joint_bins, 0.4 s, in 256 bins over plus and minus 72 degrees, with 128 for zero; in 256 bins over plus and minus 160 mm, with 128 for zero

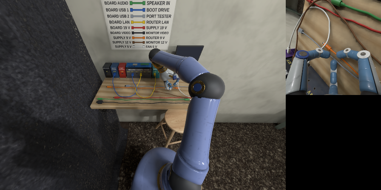R joints 21 32 48 77 -53 98 -61, 546 -57 21, -3 -55 -84, 5 83 -55, 19, tips 0 -18 133, 15 9 133, -15 9 133. Torso joints 261. Base. Head 0 44. Camera 22 151 439, 72 0 -69, 0 -100 0

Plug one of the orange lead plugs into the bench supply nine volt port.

132 127 127 132 128 124 127 31 128 129 128 128 127 128 128 127 128 128 128 128 128 128 128
